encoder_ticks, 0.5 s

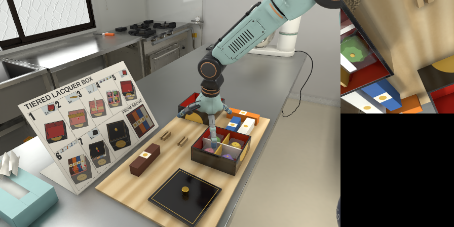R joints 14 22 103 -8 39 58, 467 -158 66, 7 -15 -99, 40 -90 17, 142, tips 0 -109 127, 95 55 129, -96 56 129. Torso joints 193. Base. Camera 317 577 553, 32 -80 -50, -94 -35 -4
2212,2299,3222,1959,2489,2706,142,0,-109,127,95,55,129,-96,56,129,193,0,0,2048

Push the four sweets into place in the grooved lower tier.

2187,2295,3208,1930,2503,2744,142,0,-109,127,95,55,129,-96,56,129,193,0,0,2048
